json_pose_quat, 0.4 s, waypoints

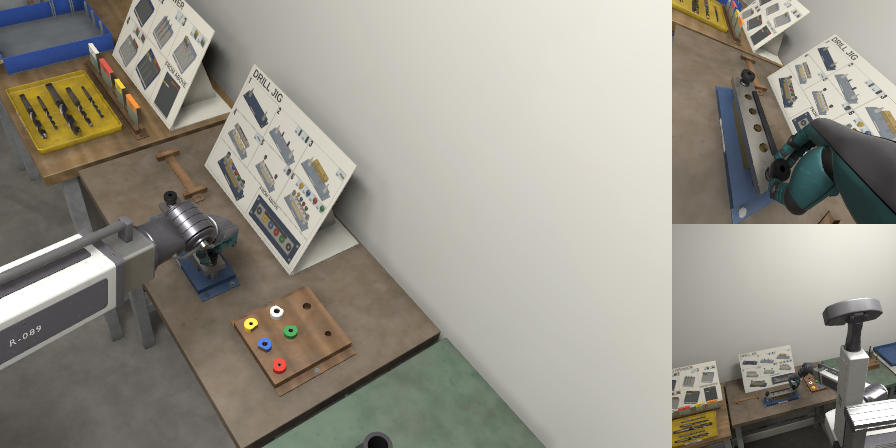R 574 309 91, -1 -1 -100, 65 76 -1, 22, tips 15 29 122, 25 67 123, 6 66 122, -8 29 69, -16 30 59. Base. Camera 361 -523 1093, 36 59 -72, 89 -44 9
{"arm": {"position": [0.574, 0.309, 0.091], "rotation": [0.003, -0.348, -0.938, 0.005], "gripper": 0.022, "thumb": [0.015, 0.029, 0.122], "index": [0.025, 0.067, 0.123], "middle": [0.006, 0.066, 0.122], "ring": [-0.008, 0.029, 0.069], "little": [-0.016, 0.030, 0.059]}, "base": [0.000, 0.000, 0.000]}

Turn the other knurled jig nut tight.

{"arm": {"position": [0.574, 0.310, 0.091], "rotation": [0.000, -0.687, -0.727, 0.001], "gripper": 0.007, "thumb": [0.018, 0.043, 0.117], "index": [0.022, 0.057, 0.121], "middle": [0.006, 0.061, 0.120], "ring": [-0.008, 0.029, 0.064], "little": [-0.016, 0.031, 0.058]}}
